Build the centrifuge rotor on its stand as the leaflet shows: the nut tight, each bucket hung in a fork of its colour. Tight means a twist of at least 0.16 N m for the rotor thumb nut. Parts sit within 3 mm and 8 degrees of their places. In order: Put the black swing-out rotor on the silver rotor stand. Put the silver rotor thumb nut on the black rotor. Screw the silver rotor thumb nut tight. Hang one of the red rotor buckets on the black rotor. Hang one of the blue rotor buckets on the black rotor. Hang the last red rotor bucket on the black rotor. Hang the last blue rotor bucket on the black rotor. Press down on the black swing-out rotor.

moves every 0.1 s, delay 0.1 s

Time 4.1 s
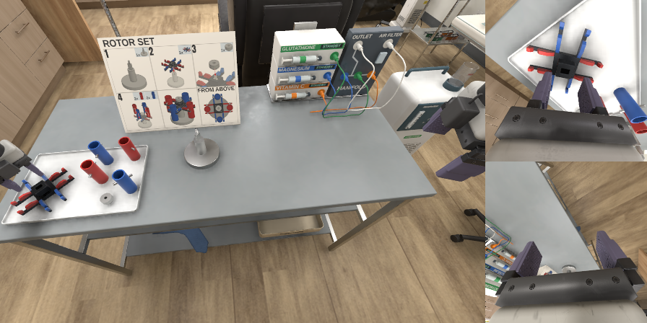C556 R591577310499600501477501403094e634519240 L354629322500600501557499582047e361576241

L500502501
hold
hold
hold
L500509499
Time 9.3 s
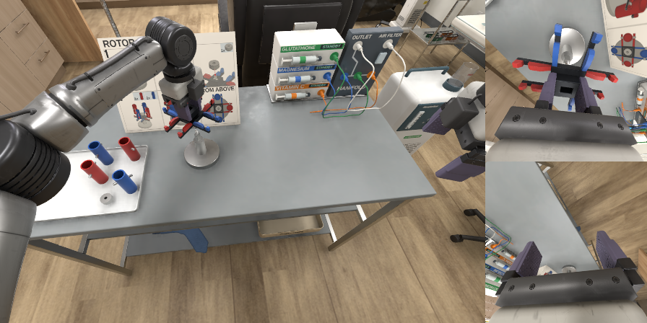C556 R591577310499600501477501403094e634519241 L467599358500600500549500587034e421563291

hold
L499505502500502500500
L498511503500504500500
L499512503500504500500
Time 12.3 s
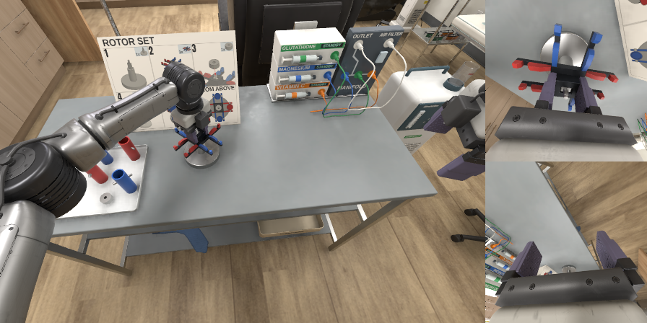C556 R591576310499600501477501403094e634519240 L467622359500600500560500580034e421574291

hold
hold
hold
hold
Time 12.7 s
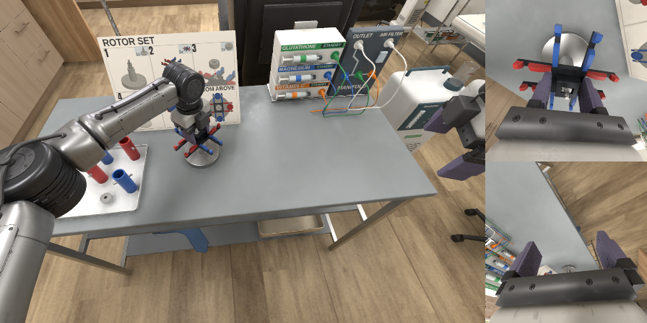C556 R591576310499600501477501403094e634519240 L467622359500600500560500580047e421574292

L501499501
L501491501
L501482501
L497474501502498500500
L490471500504496500500
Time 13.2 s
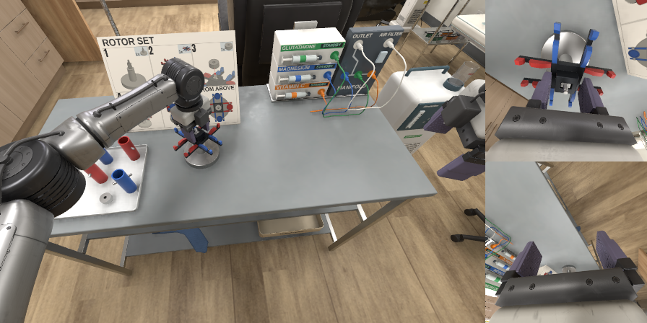C556 R591576310499600501477501403094e633519240 L468619359500600500560500580048e421572292

L476474494508493500500
L462479487512490500500e448488481
L452486480514488499500e437492472
Re500499500 L450490476514487499500e438496467
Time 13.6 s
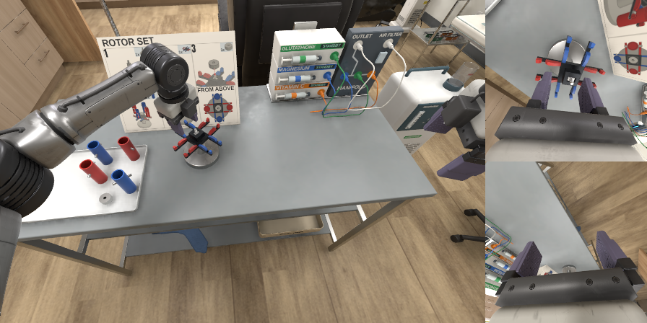C556 R591576310499600502477501403094e633519240 L459609356499599511552491585048e408568287

L450495473511486498500e443500464
L451496472509486497500
L451503471505487496500
L451504469502487496500
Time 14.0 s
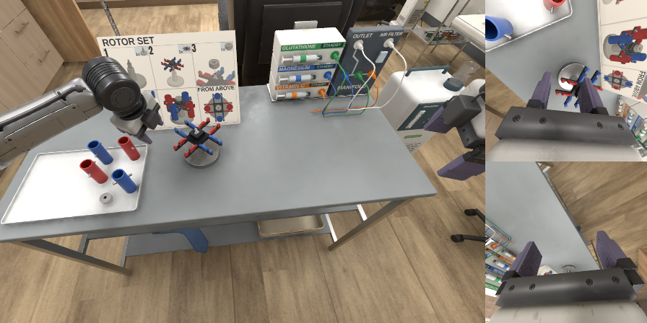C556 R591576310499600502477501403094e633519240 L438605346498596528535475590048e385566272

L452510468499487496500
L455514468496487496500
L458520467492487496500e475504466
L461526467489487496500
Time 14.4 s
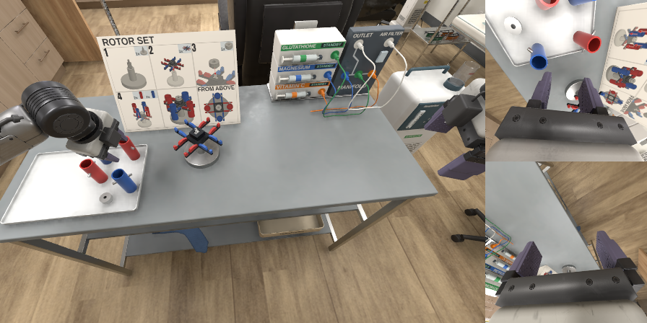C556 R591576310499600502477501403094e634519240 L419608332498596528516473595048e369569256

L468536469487486497500
L476543472485486498500
L487539479487489498500
L495530487490492499500
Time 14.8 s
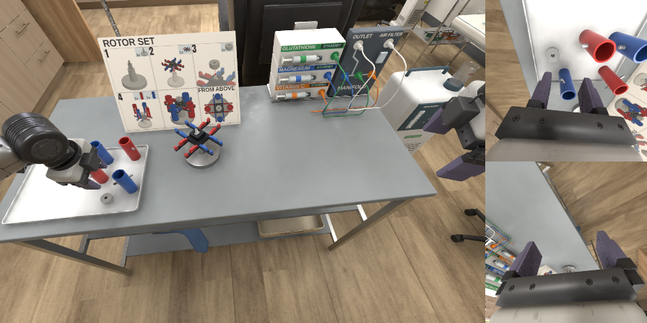C556 R591576310499600501477501403094e634519240 L406623319499599511496489599048e363574245

L499519494494495500500
L500510497497498500500
L500504499
hold
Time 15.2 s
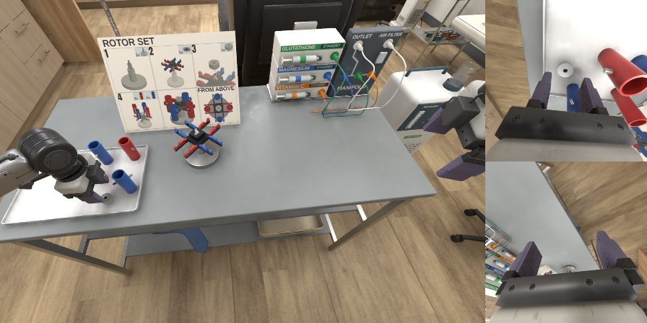C556 R591576310499600502477501403094e633519240 L404632316500600500488499599048e363577245

hold
hold
L500509500499508500500
L499519499499514500500
L499524498500512500500
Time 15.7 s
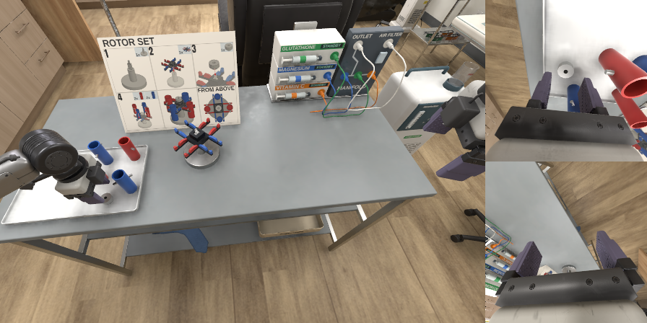C556 R591576310499600502477501403094e634519240 L404633316500600500491500600048e363577246

L500521499
L500517500e501503501
L500513501e502501503
L500507500
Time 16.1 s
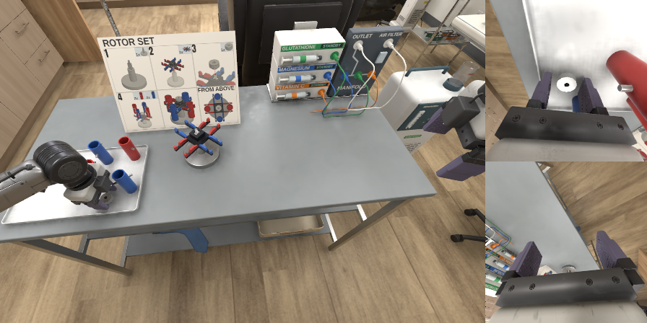C556 R591576310499600501477501403094e634519240 L404642315500600500502500600048e364580246

hold
hold
hold
L500500501500500500479
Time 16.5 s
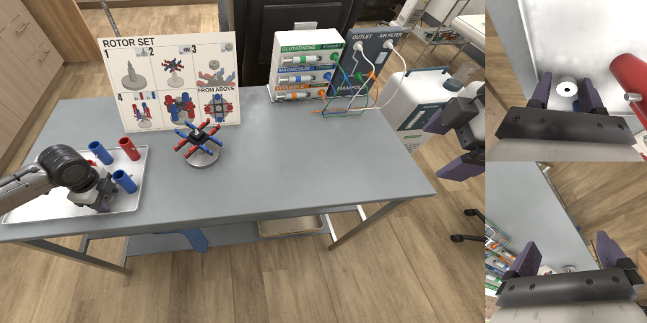C556 R591577310499600501477501403094e634519240 L404644315500600500502500600048e364580246

hold
hold
hold
hold
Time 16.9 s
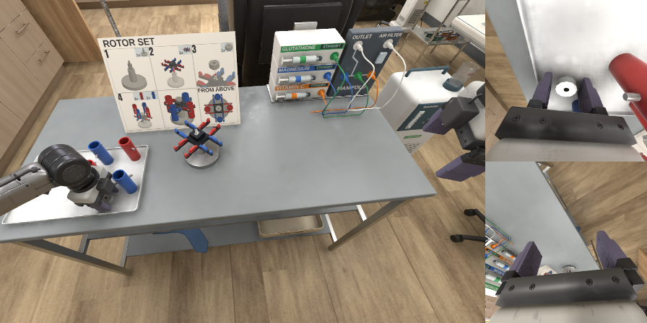C556 R591577310499600501477501403094e634519240 L404644315500600500502500600041e364580246

hold
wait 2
L500499499500500500495
L498493498
L496484496
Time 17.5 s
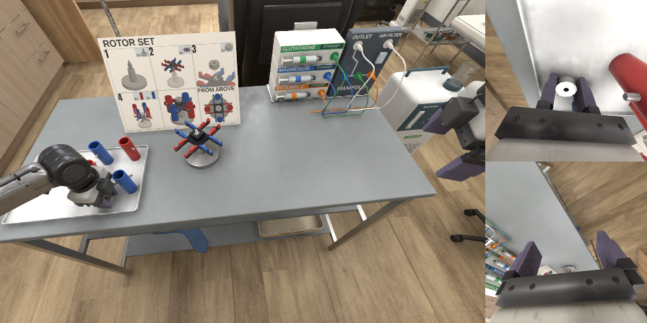C556 R591577310499600502477501403094e634519240 L404644315500600500502500600031e364580246

L494476494
L494469493
L499463495500502500500
L507460501500504500500
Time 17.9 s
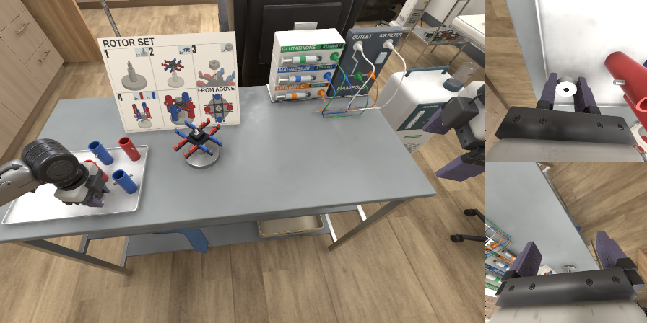C556 R591577310499600502477501403094e634519240 L402636313500600500502500600031e362577243

L521464512499506500500
L534471522499507500500e517490531
L541477528500508500500e524491539
L542480529500508500500e526492538
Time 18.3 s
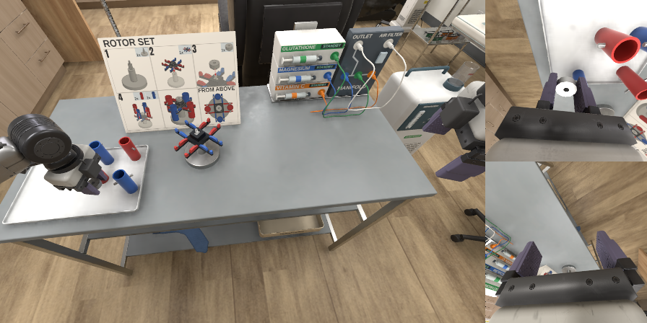C556 R591577310499600501477501403094e634519241 L410621317500600499510501600031e365573249

L542483529500508500500
L542484530500507500500
L543486531501507500500
L544487531501508500500
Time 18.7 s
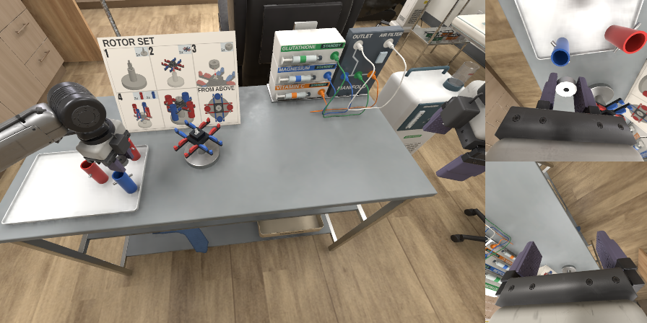C556 R591576310499600501477501403094e634519240 L427613329500600499520501598031e377570265

L543488530500508500500
L543490531500508500500e544492532
L543491531500507500500e545491528
L544493531501507500500
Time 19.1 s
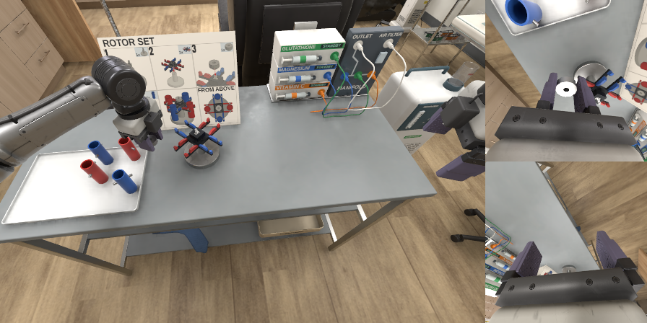C556 R591577310499600501477501403094e634519240 L444609342500600499531501595031e393568279

L544496531501508500500
L542498530501508500500
L532503523500506500500
L520507515500503500500
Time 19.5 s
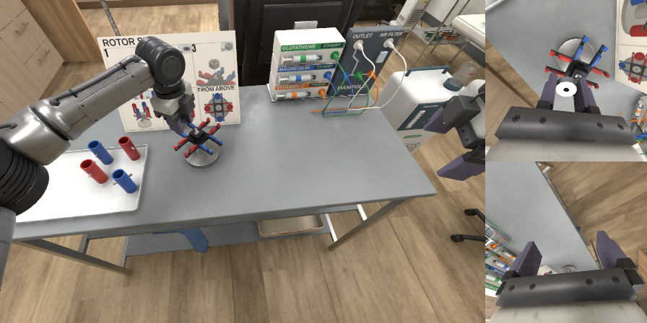C556 R591576310499600501477501403094e633519240 L462606355500600500542501591031e414566289

L508507507
L502503502501501500500
hold
hold
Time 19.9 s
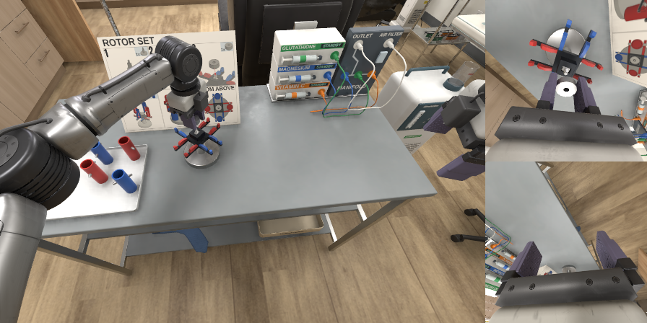C556 R591576310499600501477501403094e633519240 L468608359500600500544500590031e422567292

hold
L499506500
L499511500
L499514499
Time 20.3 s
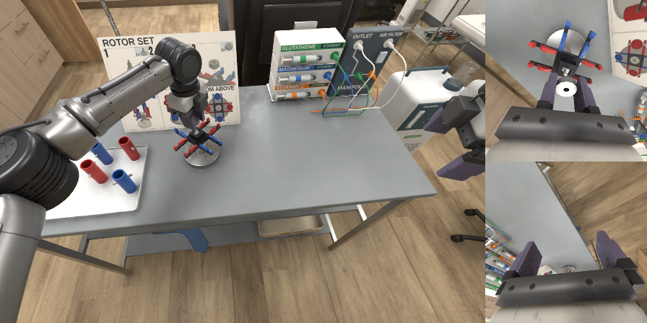C556 R591576310499600502477501403094e633519240 L467610359500600500545500589031e421567292

L500513499
L500511500
L500507501
L500504500
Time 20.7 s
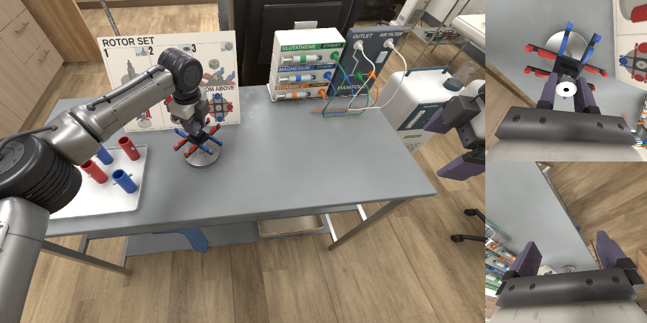C556 R591576310499600501477501403094e633519240 L467615359500600500545500589031e421570292

hold
hold
hold
L500502501
L500504501500503500500
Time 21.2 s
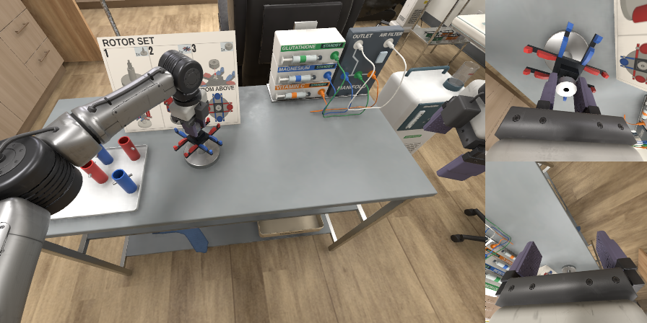C556 R591576310499600501477501403094e633519240 L467615359500600500545500589031e421571292

L500504500500522500500e500500500
L499502500500542500500e499497500
L499502500500553500500
L499502500500555500500
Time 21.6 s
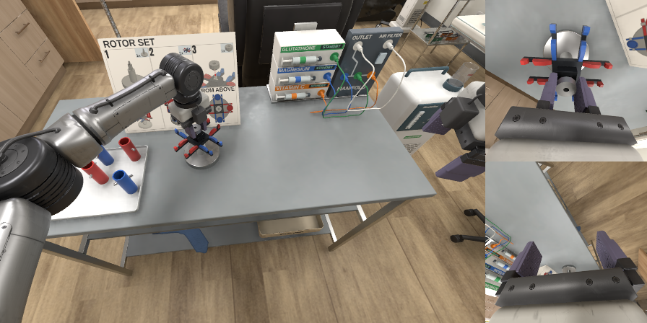C556 R591577310499600502477501403094e634519240 L467617359500600500575500566031e421571292

L499502500500555500500
L499502500500555500500e500498501
L499502500500556500500
L499502500500556500500
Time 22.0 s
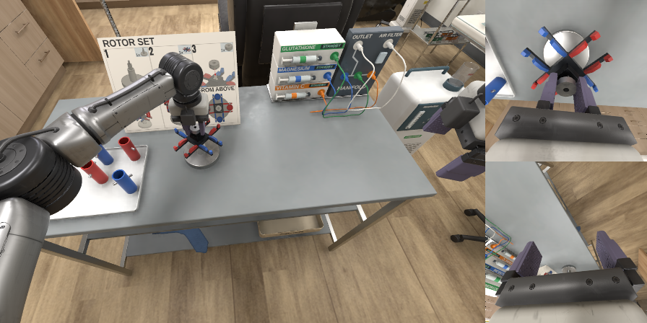C556 R591576310499600501477501403094e634519240 L467616359500600500600500494031e421571291

L499502500500555500500
L499502500500555500500
L500502500500556500500e501500501
L500502500500556500500
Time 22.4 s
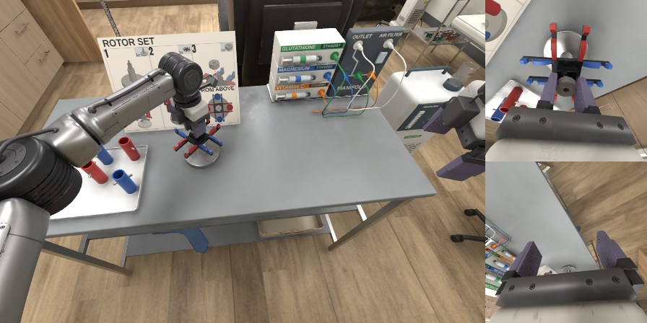C556 R591576310499600502477501403094e634519240 L467616359500600500567500425031e420571291

L500502500500556500500
L500502500500555500500e501500501
L500502500500555500500
L500502500500556500500
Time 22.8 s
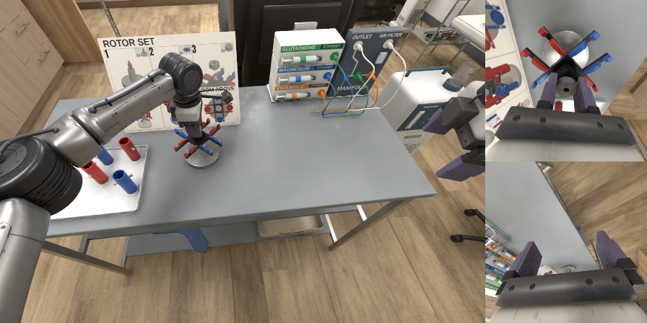C556 R591577310499600502477501403094e634519240 L467617359500600500494500400031e421572291

L500502500500556500500e500500500
L500502500500555500500
L500502500500555500500
L500502500500555500500e501498501
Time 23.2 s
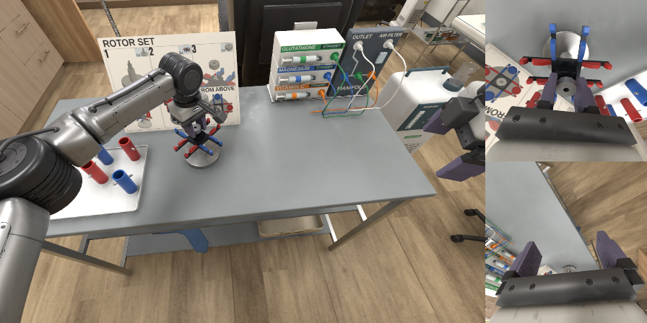C556 R591577310499600501477501403094e634519240 L467617359500600500425500433031e421571291

L500502500500556500500
L500502500500556500500
L500502500500555500500
L500502500500552500500
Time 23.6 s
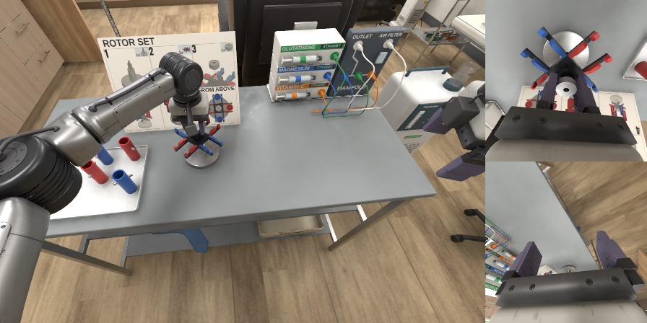C556 R591576310499600502477501403094e634519240 L467617359500600500400500506031e421571292

L500502500500534500500
hold
hold
hold
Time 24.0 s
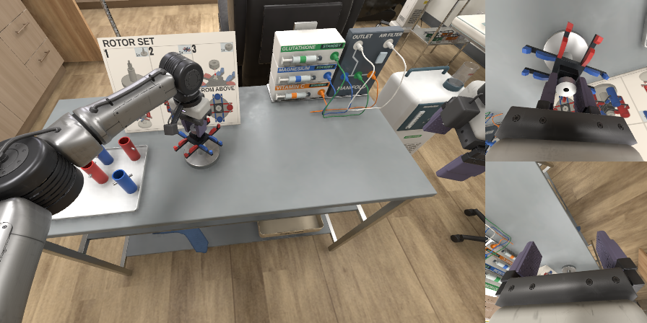C556 R591576310499600502477501403094e634519240 L467617359500600500410500544031e421571292

L500502500500500500510
L500502500500500500508
hold
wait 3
L499500499500487500500e498496500
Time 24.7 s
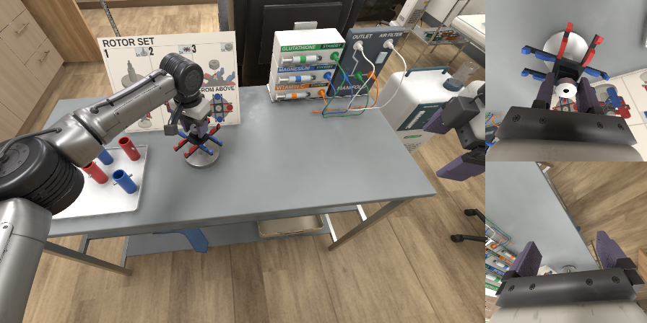C556 R591576310499600501477501403094e634519240 L467617359500600500410500544039e421572292

L499500499500466500500
L499500500500449500500
L501499500500443500500
L501500500500442500500e499498499
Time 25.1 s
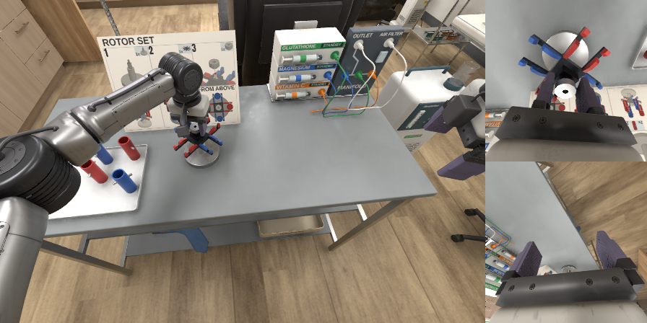C556 R591576310499600502477501403094e633519240 L467617359500600500400500505039e421570292

L500500500500442500500
L499500500500442500500
L500500500500442500500
L501499500500442500500e501498501
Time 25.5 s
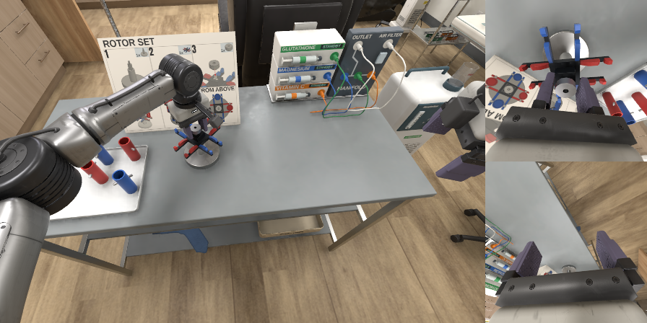C556 R591577310499600502477501403094e634519240 L467617359500600500428500430039e420571291

L500500500500442500500
L500500500500442500500
L500500500499442500500
L500500500499442500500e501498500
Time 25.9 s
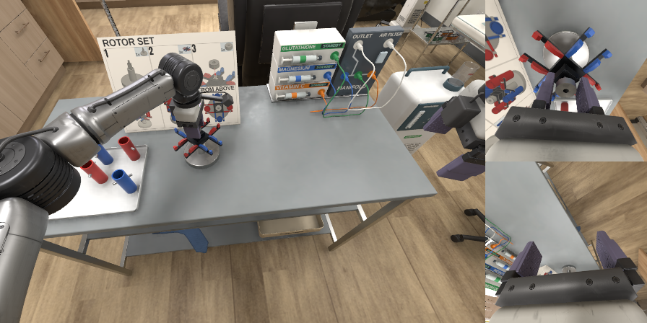C556 R591576310499600502477501403094e634519240 L467617359500600500502500400039e420571291

L500500500500442500500
L500499500500442501500
L500500500500442500500
L500500500500442500500e499500499
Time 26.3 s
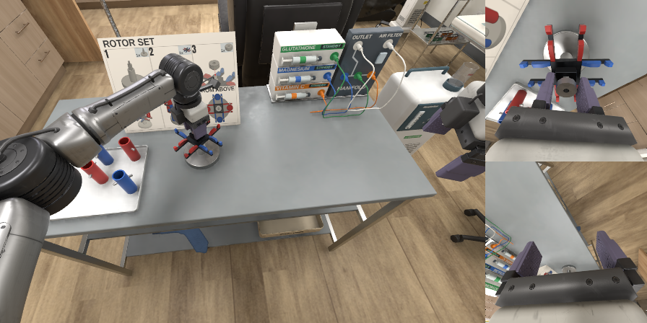C556 R591577310499600502477501403094e634519240 L467617359500600500575500434039e421571291

L500500500500442500500
L500499500500443500500
L500500500500443500500e499499499
L500501500500442500500
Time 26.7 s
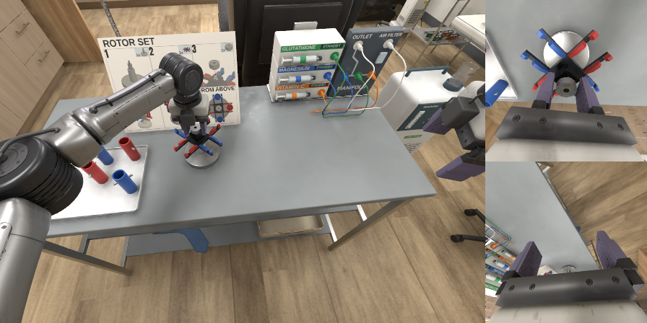C556 R591577310499600501477501403094e634519240 L467617359500600500600500510039e421572292

L500500500500441500500
L500500500500442500500
L500499500500442500500e499499499
L500500500500442500500
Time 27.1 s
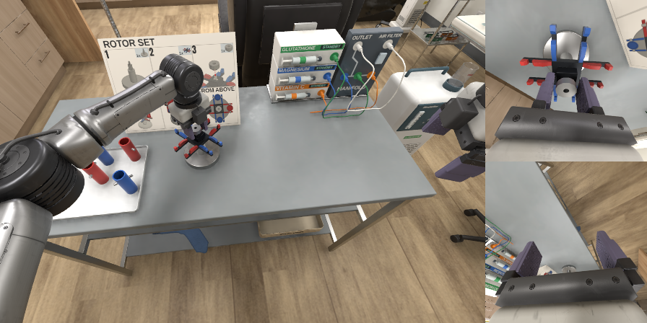C556 R591577310499600502477501403094e634519240 L467617359500600500560500580039e421572292

L500500500500442500500
L500500500500442500500e499500499
L500499500500442500500
L500499500500455500500
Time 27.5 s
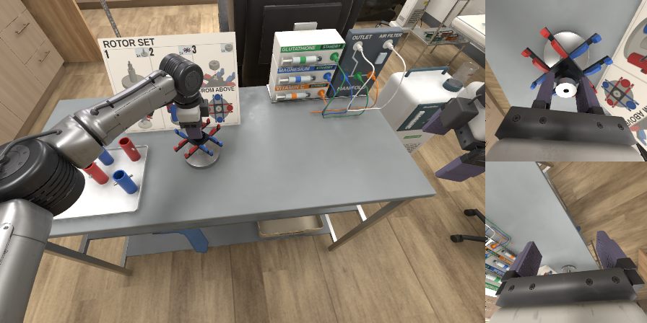C556 R591577310499600502477501403094e634519240 L467617359500600500482500598039e421572292

L500500500500476500500
hold
hold
hold
